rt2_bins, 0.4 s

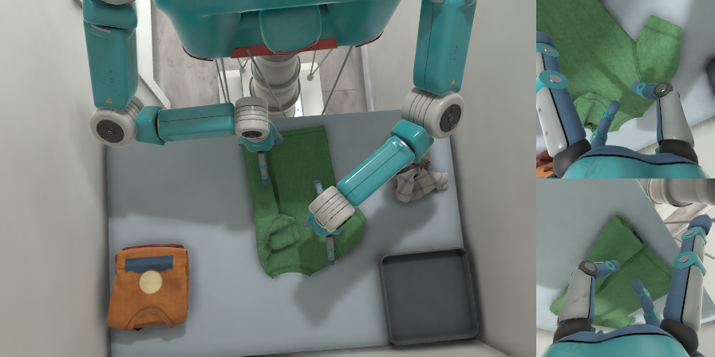R 265 -64 869, 5 8 -100, 0 100 8, 28, tips 0 -21 123, 92 0 112, 0 21 123, -97 0 108. L 476 65 871, 10 5 -99, -5 100 4, 28, tips 0 21 123, 96 0 108, 0 -21 123, -96 0 109. Base. Camera 493 -74 1932, -13 1 -99, 10 99 0

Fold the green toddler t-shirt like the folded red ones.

0 119 168 125 124 130 130 198 128 128 128 128 128 128 128 128 128 128 128 128 132 157 123 126 136 124 198 128 128 128 128 128 128 128 128 128 128 128 128 128 128 128
